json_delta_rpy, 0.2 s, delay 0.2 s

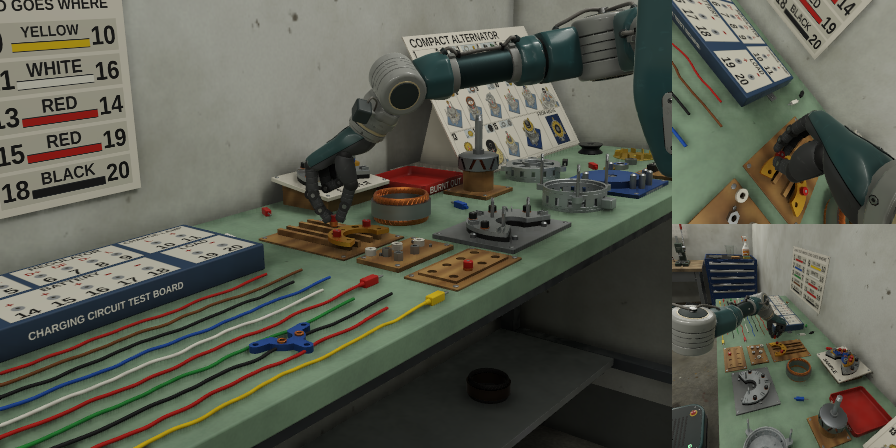R 639 -55 56, -1 0 -100, 94 35 -1, 5, tips 15 34 124, 24 53 125, 6 56 125, -10 42 57, -22 42 52. Base. Camera -178 815 368, 66 -71 -27, -74 -67 -4

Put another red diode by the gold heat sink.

{"arm": {"position": {"x": 3.5, "y": -3.5, "z": -10.0}, "grip": 0.00, "thumb": {"thumb_x": -0.9, "thumb_y": -2.7, "thumb_z": 1.6}, "index": {"index_x": 1.1, "index_y": 0.8, "index_z": 0.7}, "little": {"little_x": -0.6, "little_y": 0.8, "little_z": -1.6}}}
